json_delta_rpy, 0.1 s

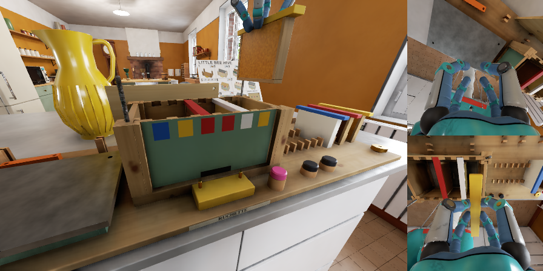R 427 -209 281, 1 0 -100, -68 -73 0, 21, tips 0 -17 123, 18 0 123, 0 18 123, -17 0 122. L 409 167 260, 1 1 -100, 97 -22 1, 30, tips 0 22 123, 22 0 123, 0 -22 123, -22 0 123. Base. Head -17 24. Camera 165 -27 209, 87 -27 -41, -30 -96 0

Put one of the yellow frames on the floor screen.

{"right": {"position": {"x": 2.2, "y": 26.1, "z": -0.3}, "grip": 0.05}}
